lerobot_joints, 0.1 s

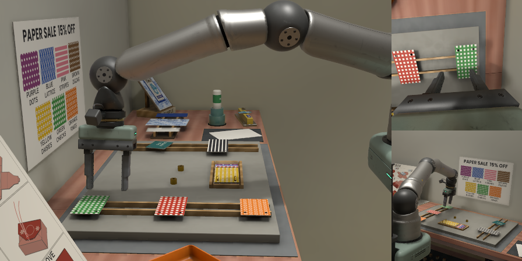R joints -24 68 -28 47 37 68 89, 737 196 69, 4 15 -99, 100 0 4, 62. Torso joints 520. Base. Camera 490 1142 422, 6 -97 -24, -100 -6 -1
{"j1.pos": -23.9, "j2.pos": 67.6, "j3.pos": -27.9, "j4.pos": 47.4, "j5.pos": 36.7, "j6.pos": 67.8, "j7.pos": 89.1, "grip.pos": 56, "t1.pos": 519.6, "forward.pos": 0.0, "left.pos": 0.0, "turn_left.pos": 0.0}

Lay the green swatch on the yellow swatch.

{"j1.pos": -20.6, "j2.pos": 75.9, "j3.pos": -27.4, "j4.pos": 30.1, "j5.pos": 36.8, "j6.pos": 74.0, "j7.pos": 94.6, "grip.pos": 56, "t1.pos": 519.6, "forward.pos": 0.0, "left.pos": -0.2, "turn_left.pos": 0.0}
